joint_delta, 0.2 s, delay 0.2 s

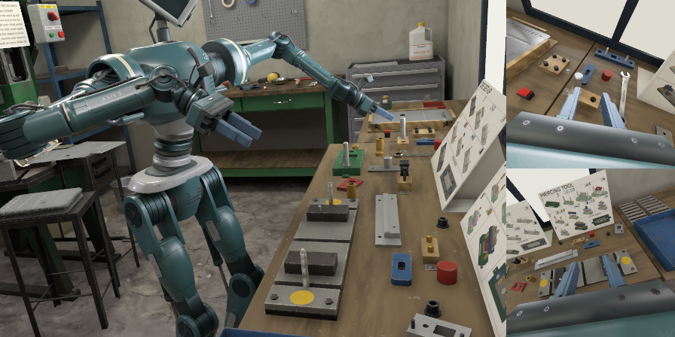R joints 66 74 -58 131 53 -58 -132, 496 -240 294, 79 24 -56, 27 -96 -3, 44. L joints 15 99 -53 94 7 -24 -71, 436 667 128, 70 45 -55, 54 -84 0, 38. Torso joints 462. Base. Camera 1034 -907 502, -60 74 -31, 79 60 -12

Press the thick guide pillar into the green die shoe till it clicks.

L495471510410493562484500
